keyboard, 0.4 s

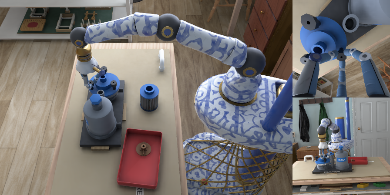R -246 917 813, 0 100 0, -93 0 -38, 20, tips 0 -17 145, 17 6 146, -15 12 146. Base. Camera 1874, 0 78 62, 100 0 0

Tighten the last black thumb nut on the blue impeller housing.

> a1 e49 z8 index -1 0 0 middle -1 -1 0
